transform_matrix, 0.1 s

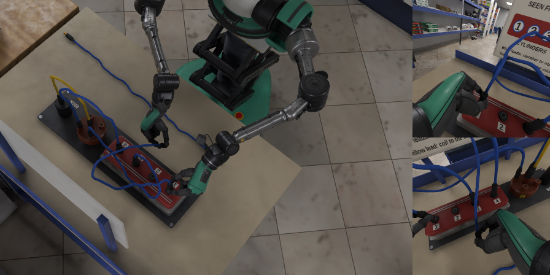R 681 128 86, 9 65 -75, 71 -58 -41, 3, tips 15 35 125, 15 60 127, 7 45 62, -10 44 55, -22 42 50. L 782 249 113, 47 -61 -64, -79 -61 0, 3, tips 17 -35 124, 15 -61 126, 6 -45 63, -10 -44 55, -22 -42 51. Base. Camera 1178 515 1559, -38 -18 -91, -61 78 10
right matrix: 0.702 0.706 0.093 0.681 0.494 -0.576 0.651 0.128 0.513 -0.411 -0.754 0.086; gripper: 0.003; thumb: 0.015 0.035 0.125; index: 0.015 0.060 0.127; middle: 0.007 0.045 0.062; ring: -0.010 0.044 0.055; little: -0.022 0.042 0.050
left matrix: 0.384 -0.794 0.471 0.782 -0.507 -0.608 -0.611 0.249 0.772 -0.004 -0.636 0.113; gripper: 0.003; thumb: 0.017 -0.035 0.124; index: 0.015 -0.061 0.126; middle: 0.006 -0.045 0.063; ring: -0.010 -0.044 0.055; little: -0.022 -0.042 0.051
base: 0.000 0.000 0.000

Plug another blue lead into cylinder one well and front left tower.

right matrix: 0.702 0.706 0.092 0.682 0.495 -0.577 0.650 0.129 0.512 -0.411 -0.754 0.085; gripper: 0.000; thumb: 0.016 0.052 0.119; index: 0.018 0.040 0.120; little: -0.021 0.042 0.050
left matrix: 0.397 -0.793 0.462 0.782 -0.509 -0.609 -0.609 0.249 0.764 0.007 -0.646 0.094; gripper: 0.000; thumb: 0.019 -0.064 0.111; index: 0.021 -0.030 0.112; little: -0.021 -0.042 0.050
